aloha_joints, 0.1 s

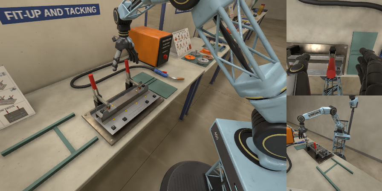R joints 25 43 -27 76 19 66 72, 655 -518 1024, -1 0 -100, -58 -81 0, 152, tips 0 -89 177, 30 86 179, 0 87 179, -30 86 178. Torso joints 477. Base. Camera 472 284 1433, 4 -77 -64, -99 -10 5
[0.441, 0.756, -0.464, 1.319, 0.337, 1.151, 1.257, 1.00, 0.000, -0.089, 0.177, 0.030, 0.086, 0.179, 0.000, 0.087, 0.179, -0.030, 0.086, 0.178, 0.477, 0.000, 0.000, 0.000]

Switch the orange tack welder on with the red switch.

[0.465, 0.739, -0.451, 1.338, 0.352, 1.151, 1.222, 0.89, 0.000, -0.079, 0.176, 0.030, 0.076, 0.179, 0.000, 0.077, 0.179, -0.030, 0.076, 0.178, 0.478, 0.000, 0.000, 0.000]
